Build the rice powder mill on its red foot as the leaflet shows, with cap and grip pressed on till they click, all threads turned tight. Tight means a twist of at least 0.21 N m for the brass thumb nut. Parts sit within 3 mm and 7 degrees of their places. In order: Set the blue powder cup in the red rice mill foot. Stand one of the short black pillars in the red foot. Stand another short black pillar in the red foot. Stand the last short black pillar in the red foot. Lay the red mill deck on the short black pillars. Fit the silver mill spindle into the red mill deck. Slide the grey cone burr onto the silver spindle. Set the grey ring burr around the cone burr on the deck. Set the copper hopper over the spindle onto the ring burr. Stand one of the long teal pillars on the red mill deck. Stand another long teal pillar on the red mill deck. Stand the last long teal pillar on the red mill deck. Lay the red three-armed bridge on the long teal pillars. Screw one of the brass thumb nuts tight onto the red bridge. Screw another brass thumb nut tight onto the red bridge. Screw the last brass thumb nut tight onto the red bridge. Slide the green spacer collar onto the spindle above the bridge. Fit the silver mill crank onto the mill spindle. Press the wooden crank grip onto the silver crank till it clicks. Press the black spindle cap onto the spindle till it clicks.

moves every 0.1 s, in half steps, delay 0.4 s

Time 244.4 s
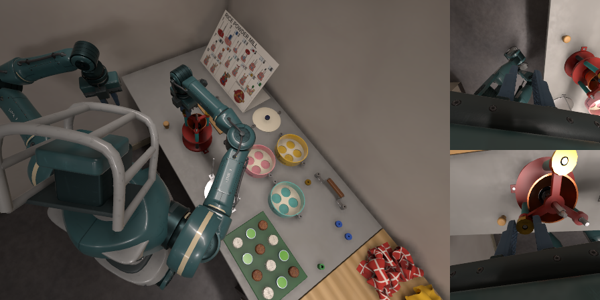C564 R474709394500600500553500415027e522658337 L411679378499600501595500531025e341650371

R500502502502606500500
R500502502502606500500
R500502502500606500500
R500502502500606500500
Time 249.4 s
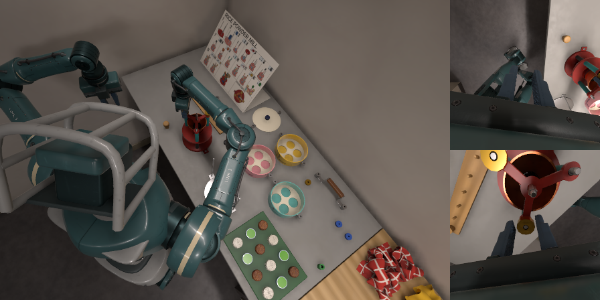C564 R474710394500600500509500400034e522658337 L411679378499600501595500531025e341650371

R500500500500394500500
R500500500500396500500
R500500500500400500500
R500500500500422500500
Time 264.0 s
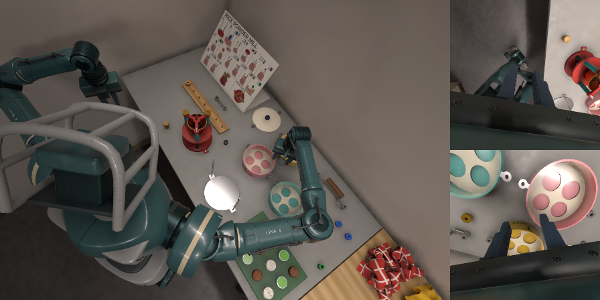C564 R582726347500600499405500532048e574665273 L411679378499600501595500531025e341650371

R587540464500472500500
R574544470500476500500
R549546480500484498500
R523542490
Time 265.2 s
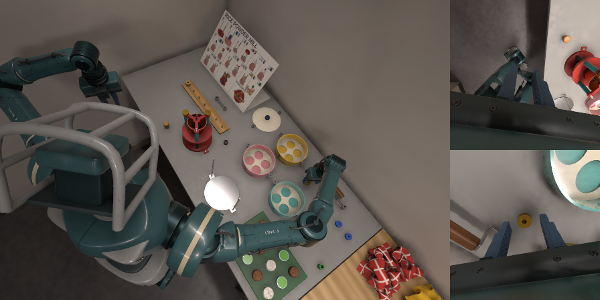C564 R615746332500600498400500497048e573673274 L411679378499600501595500531025e341650371

R502518502
hold
hold
R498498500500500500460
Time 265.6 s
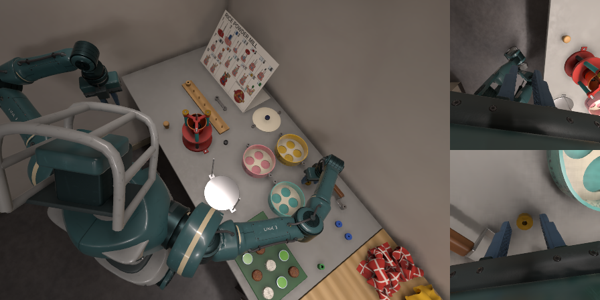C564 R616752334499600498400499495048e572676279 L411679378499600501595500531025e341650371

R500500498500500500460
R500500500500500500460
R500500500500500500463
hold
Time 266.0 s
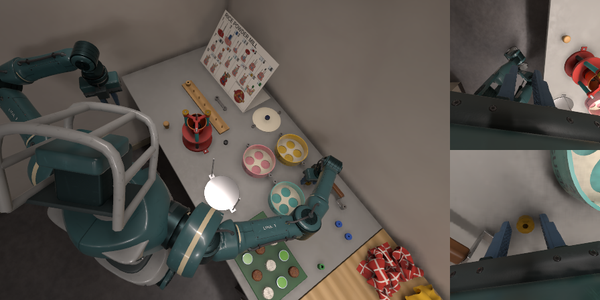C564 R616753334499600498400499495048e571677279 L411679378499600501595500531025e341650371

hold
hold
hold
R498476500
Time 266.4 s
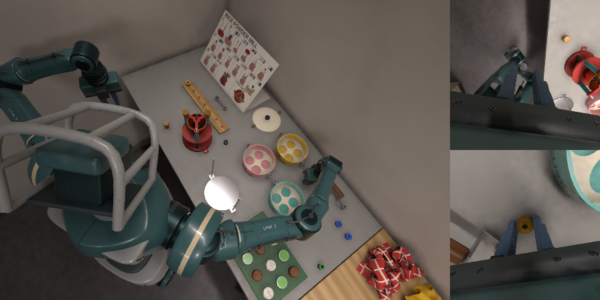C564 R616753334499600498400499495025e571677279 L411679378499600501595500531025e341650371

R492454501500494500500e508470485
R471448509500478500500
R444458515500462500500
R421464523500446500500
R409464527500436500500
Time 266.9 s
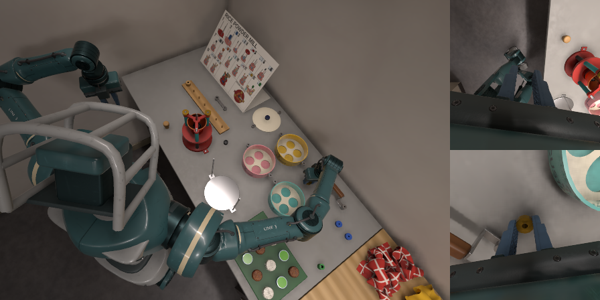C564 R615748334499600499400499493025e572674278 L411679378499600501595500531025e341650371

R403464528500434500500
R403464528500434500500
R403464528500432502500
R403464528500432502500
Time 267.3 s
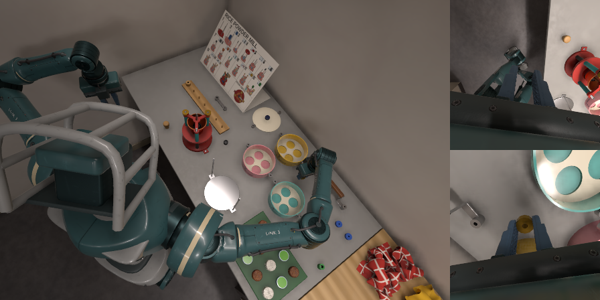C564 R600740339500600499410500457025e573669272 L411679378499600501595500531025e341650371

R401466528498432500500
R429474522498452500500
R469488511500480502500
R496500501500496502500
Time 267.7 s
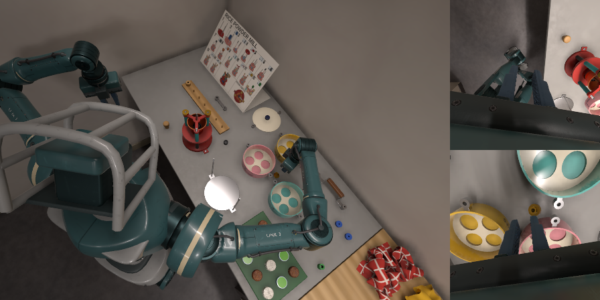C564 R580732345501600499441500419010e574667272 L411679378499600501595500531025e341650371

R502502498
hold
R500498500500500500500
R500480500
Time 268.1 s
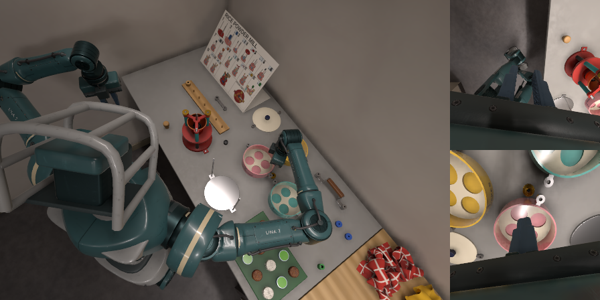C564 R571728348501600499461499408000e573666275 L411679378499600501595500531025e341650371

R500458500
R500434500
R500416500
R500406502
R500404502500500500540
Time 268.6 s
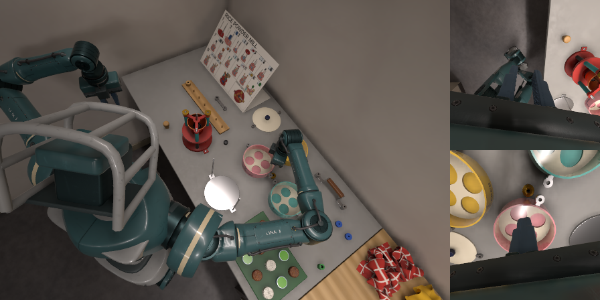C564 R571726348501600499461499408000e573665274 L411679378499600501595500531025e341650371

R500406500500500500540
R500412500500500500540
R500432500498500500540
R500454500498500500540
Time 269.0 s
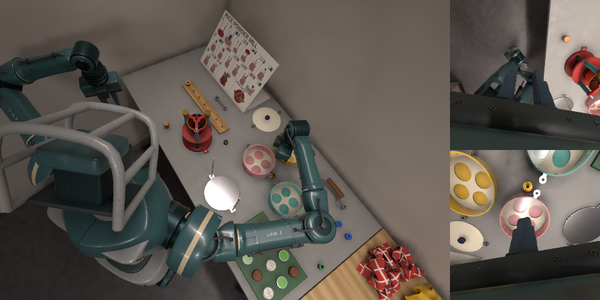C564 R571708349501600499461500408000e573659275 L411679378499600501595500531025e341650371

R500478500500500500540
R500492500500500500540
R500500500500500500540
R500502500500500500540
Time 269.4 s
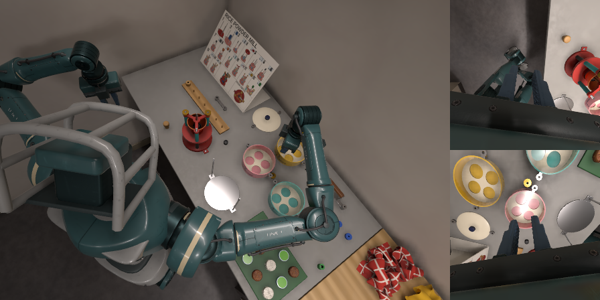C564 R570691349500600499461499408031e572654277 L411679378499600501595500531025e341650371

R500502500500500500538
hold
hold
hold
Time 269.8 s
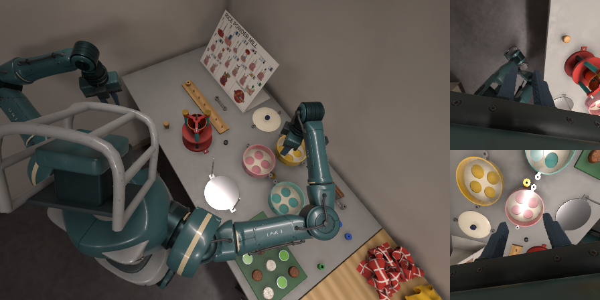C564 R570689348500600499460499408067e572654277 L411679378499600501595500531025e341650371

R512512488500490500460
R526528475500478500460
R531552469500474500460e507516456
R528572471500478500460
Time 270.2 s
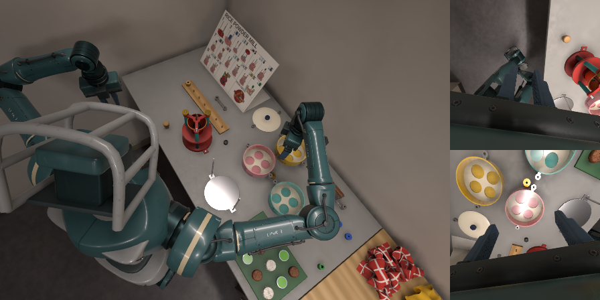C564 R570689348500600499460499408100e572654277 L411679378499600501595500531025e341650371

R517590481500486498460
R509598492500494500460
R502598500500498500460
R500598500502500500468
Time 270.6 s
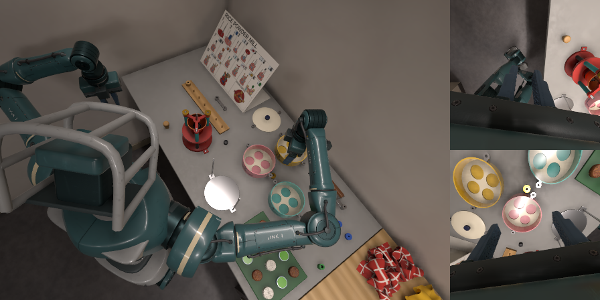C564 R575697343500600499474499403077e574657270 L411679378499600501595500531025e341649371

R500594500
R502588500
R500568500
R500546500
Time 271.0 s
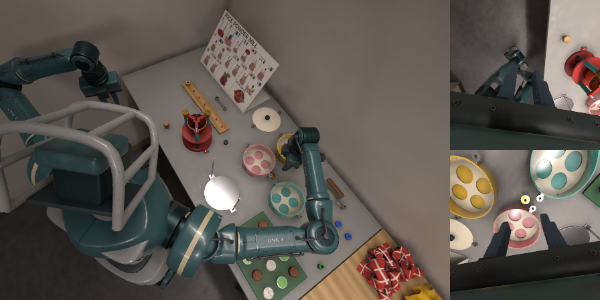C564 R577718342501600499479499402041e574664268 L411679378499600501595500531025e341649371

R498522500
hold
hold
hold
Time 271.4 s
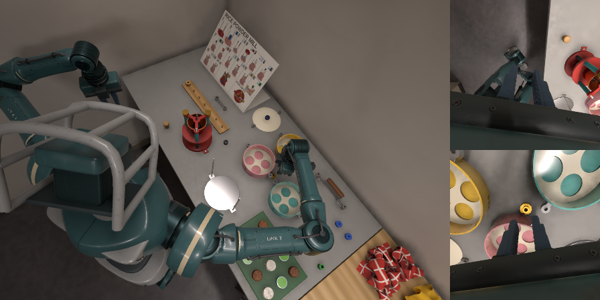C564 R577735341501600499479499402023e574669268 L411679378499600501595500531025e341649371

R502516500e501496504
R502536498498500498500
R502544500
R502544500
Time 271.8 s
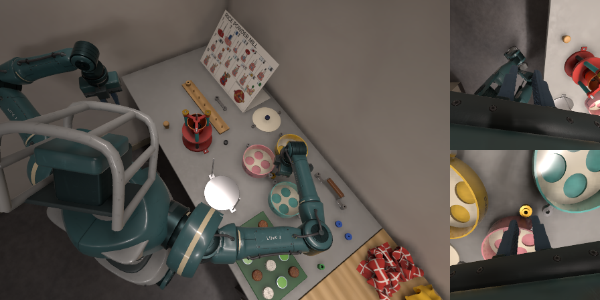C564 R577736342501600499479500402023e574669268 L411679378499600501595500531025e341649371

R502542500
R500538498
R500530500
R500522500
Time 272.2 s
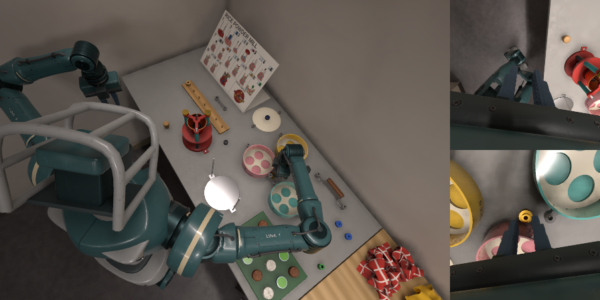C564 R578745341502600498479499402023e574671270 L411679378500600501595500531025e341650371

hold
R500504500
R500504500500502500477
hold
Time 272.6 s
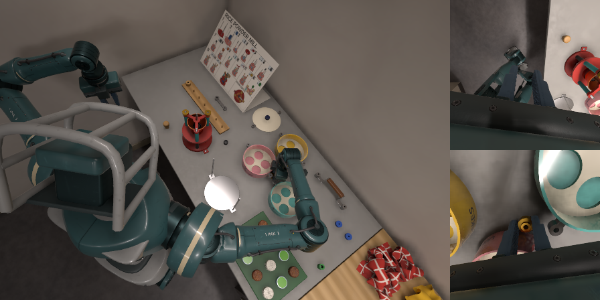C564 R578751341502600498479499402023e573673271 L411679378499600501595500531025e341650371

hold
hold
hold
hold
R512494496
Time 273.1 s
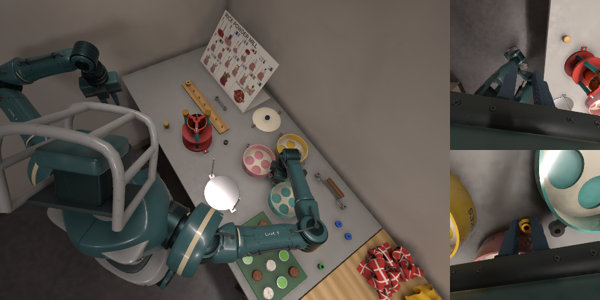C564 R578751341502600499478499402014e573673271 L411679378500600501595500531025e341650371

R526484496500502500500
R546480497500510500500
R560480494500516500500
R571484490500522500500
R579486487500528500500
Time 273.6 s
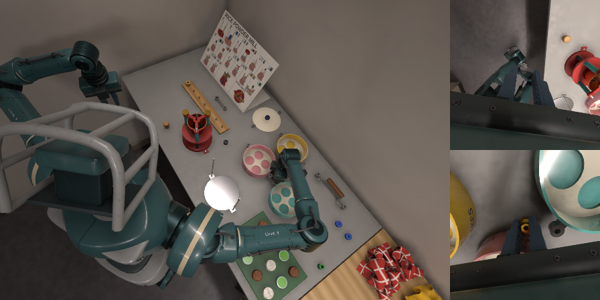C564 R579751341502600498478499402014e573673271 L411679378499600501595500531025e341650371

R585490476500538500500
R589494463502544500500
R586498446502548498500
R578498433500548498500
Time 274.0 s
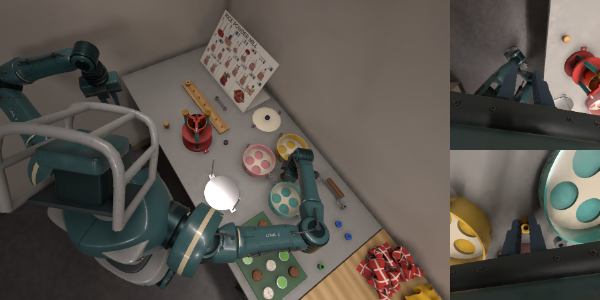C564 R592747339501600498465499406014e573672271 L411679378499600501595500531025e341650371

R560498417500544500500
R544500406500540500500
R532502398500536500500
R526500399500534500500
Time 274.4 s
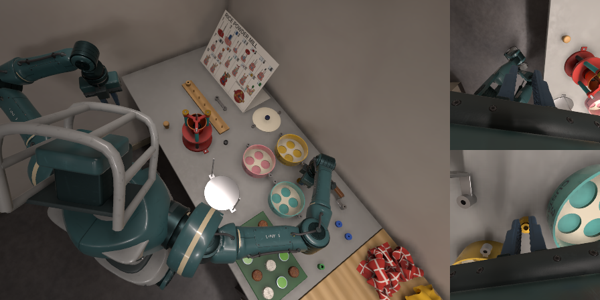C564 R610746330501600498437499423014e574672267 L411679378499600501595500531025e341650371

R524500399500534500500
R524502399500534500500
R523506405500530500500
R521512418500524500500
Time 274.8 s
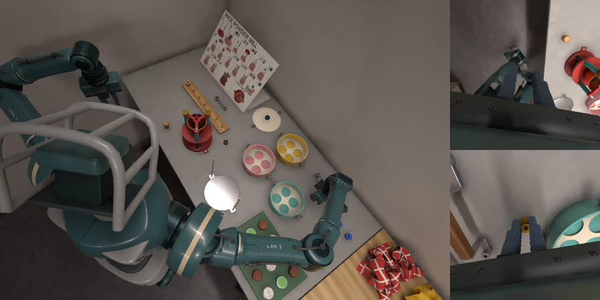C564 R619746309501600498417500444014e573670253 L411679378499600501595500531025e341650371

R517518441498516500500
R511522466
R506520485
R501516496
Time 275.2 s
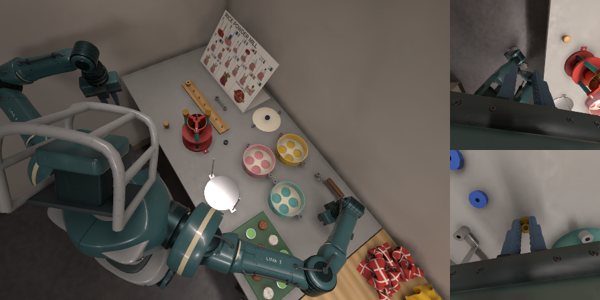C564 R624746288501600498406500465014e571668241 L411679378499600501595500531025e341650371

hold
hold
hold
R498502500502500500516
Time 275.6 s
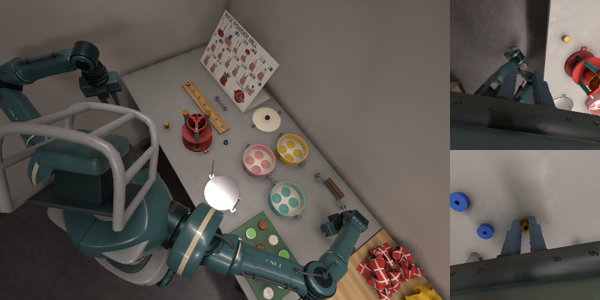C564 R626751281500600498405500470014e570669241 L411679378499600501595500531025e341650371

hold
hold
hold
hold
hold
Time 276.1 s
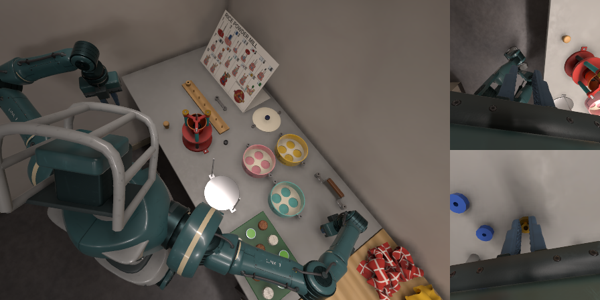C564 R626751282501600498405500470019e570669240 L411679378499600501595500531025e341650371

R502492500
R500472500
R500460500504500501517
R500462502513500504500
R499478504526500508500
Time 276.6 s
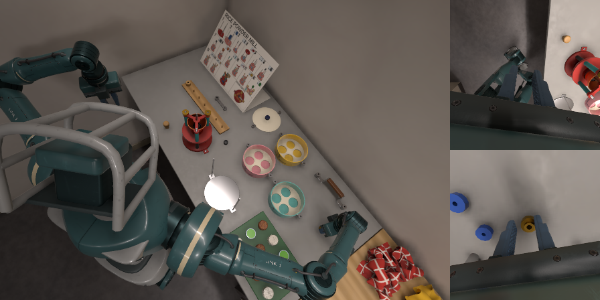C564 R626750282501600498405500469030e570669240 L411679378499600501595500531025e341650371

R499494504539500514500
R497504507549500516500
R499504506554500518500
R499504506555500517500
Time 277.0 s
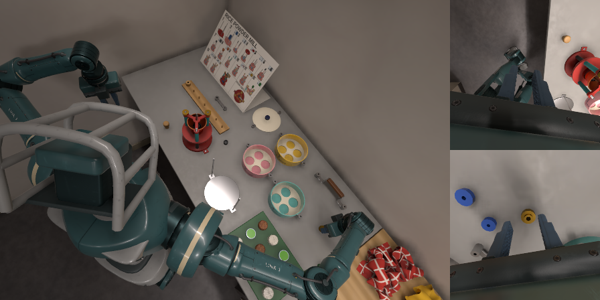C564 R626743282498600508405500470047e569667236 L411679378499600501595500531025e341650371

R499502508554500518500
R501498506547500515500
R501496506536500508500
R501498504521500505500
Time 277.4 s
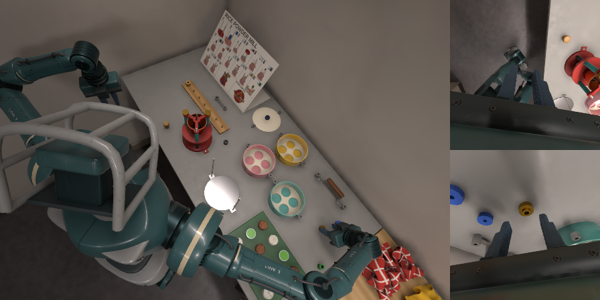C564 R625744283485588544405499469047e569668235 L411679378500600501595500531025e341650371

hold
hold
hold
R498504500500514500500
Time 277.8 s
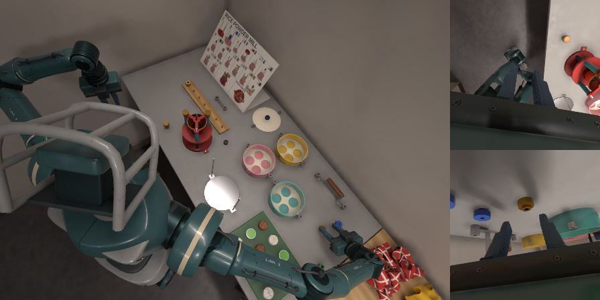C564 R625744284479572566405500469047e570673240 L411679378500600501595500531025e341650371

R496512501500528500500
R494516499500534502500
R494520499500532502500
R496526499500520500500
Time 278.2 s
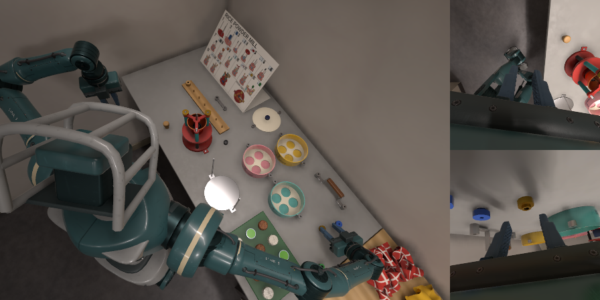C564 R625745285481572567404500472047e569672238 L411679378499600501595500531025e341650371

R498528498500508500500
R500520500
hold
R500500500
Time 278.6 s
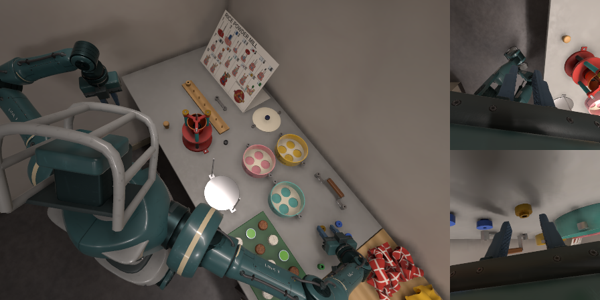C564 R624749285495572570400500493047e567667231 L411679378499600501595500531025e341650371

R500498500500500500460
R500498500500500500460
R500500500500500500460
R500500500500500500466
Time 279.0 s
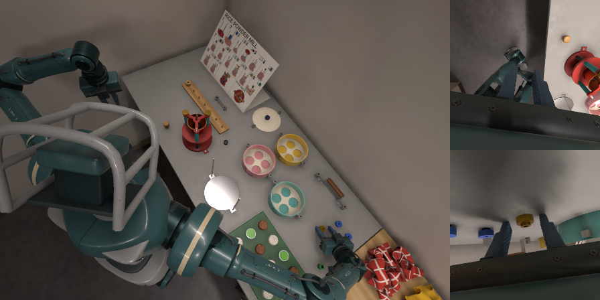C564 R624751285495571570400500493047e567668233 L411679378499600501595500531025e341650371

hold
hold
hold
hold
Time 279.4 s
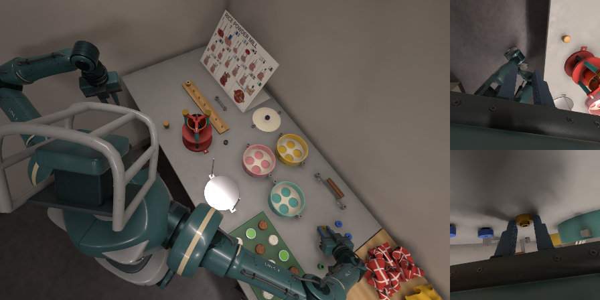C564 R624751285495571570400500493027e567668232 L411679378499600501595500531025e341650371

R500478500
R500458502494500499500
R498464500479498495500
R496484501465494494500
R500498502452492492500
R502504502446492491500
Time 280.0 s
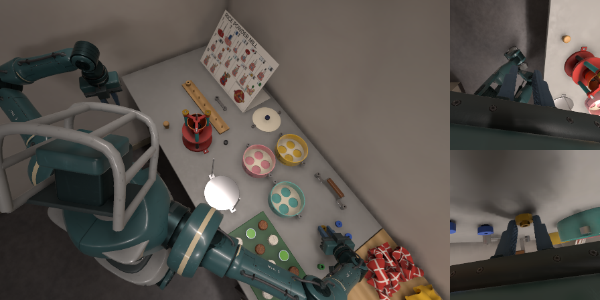C564 R624747285496573568400500493026e566666230 L411679378499600501595500531025e341650371

R502506500440492489500
R501506496435490488500
R503504493431490487500
R505500495429492485500
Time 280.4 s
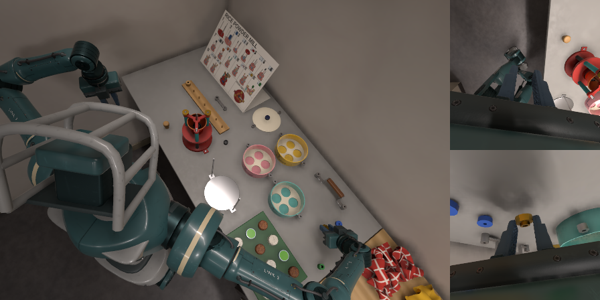C564 R624745285498591541401503488026e566663229 L411679378499600501595500531025e341650371

R505496495429492485500
R505494495429490485500
R505494495431490487500
R506492497433492487500
